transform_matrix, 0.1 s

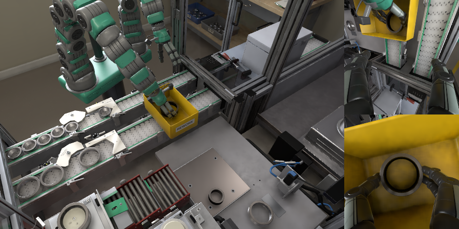R 615 -114 98, 21 39 -90, 89 -46 1, 82, tips 0 -51 146, 12 49 146, -12 48 146. L 522 7 258, 44 -10 -89, -85 27 -45, 126, tips 0 75 146, 12 -74 147, -12 -74 147. Camera 1103 -694 929, -41 51 -76, 78 62 0
right matrix: 0.410 0.887 0.213 0.615 0.798 -0.462 0.386 -0.114 0.441 0.011 -0.897 0.098; gripper: 0.082; thumb: 0.000 -0.051 0.146; index: 0.012 0.049 0.146; middle: -0.012 0.048 0.146
left matrix: -0.284 -0.851 0.442 0.522 -0.958 0.268 -0.100 0.007 -0.033 -0.452 -0.892 0.258; gripper: 0.126; thumb: 0.000 0.075 0.146; index: 0.012 -0.074 0.147; middle: -0.012 -0.074 0.147

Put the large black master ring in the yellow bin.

right matrix: 0.412 0.887 0.210 0.616 0.797 -0.462 0.389 -0.114 0.442 0.007 -0.897 0.098; gripper: 0.067; thumb: 0.000 -0.039 0.146; index: 0.012 0.039 0.146; middle: -0.012 0.039 0.146
left matrix: -0.284 -0.851 0.441 0.521 -0.958 0.267 -0.100 0.007 -0.033 -0.451 -0.892 0.258; thumb: 0.000 0.075 0.145; middle: -0.012 -0.073 0.147
